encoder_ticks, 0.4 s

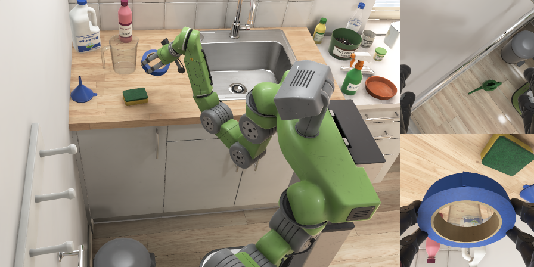R joints 56 8 82 61 125 145 31, 391 -629 1082, 39 -50 -77, 79 61 1, 96, tips 19 -57 147, 18 55 147, -18 56 147, -18 -58 147. L joints 31 65 58 6 142 153 149, 632 413 1146, 37 -24 -90, -62 -78 -5, 126, tips 18 74 147, 18 -74 147, -18 -74 147, -18 74 147. Torso joints 572. Camera 543 795 2223, -17 -66 -73, -98 16 9
2681,2139,2984,2738,3467,3701,2398,96,19,-57,147,18,55,147,-18,56,147,-18,-58,147,2404,2789,2703,2122,3663,3788,3746,126,18,74,147,18,-74,147,-18,-74,147,-18,74,147,572

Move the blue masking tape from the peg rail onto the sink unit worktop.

2739,2293,2838,2580,3464,3672,2425,81,18,-39,148,19,26,146,-17,29,147,-17,-28,147,2404,2789,2703,2122,3663,3788,3746,126,18,74,147,18,-74,147,-18,-74,147,-18,74,147,572
